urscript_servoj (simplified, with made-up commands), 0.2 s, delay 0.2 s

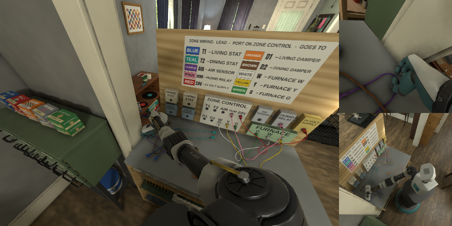R joints 49 13 33 44 -66 -71, 609 -272 846, 2 1 -100, 64 77 2, 6, tips 17 31 106, 18 62 108, 6 43 74, -10 40 66, -21 39 60. Torso joints 440. Base. Head -38 39. Camera 58 -57 1554, 61 -47 -63, -61 -79 0
servoj([0.8587, 0.2195, 0.5709, 0.7689, -1.1541, -1.2381])
rq_move(239)
set_thumb([0.017, 0.031, 0.106])
set_index([0.018, 0.062, 0.108])
set_middle([0.006, 0.043, 0.074])
set_ring([-0.010, 0.040, 0.066])
set_little([-0.021, 0.039, 0.060])
set_torso([0.440])
set_base([0.000, 0.000, 0.0000])
set_head([-0.6566, 0.6816])

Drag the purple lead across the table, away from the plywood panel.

servoj([0.8705, 0.2130, 0.5441, 0.7520, -1.1468, -1.2328])
rq_move(255)
set_thumb([0.017, 0.035, 0.107])
set_index([0.018, 0.055, 0.108])
set_ring([-0.010, 0.040, 0.065])
set_base([0.000, 0.000, -0.0003])
set_head([-0.6576, 0.6816])
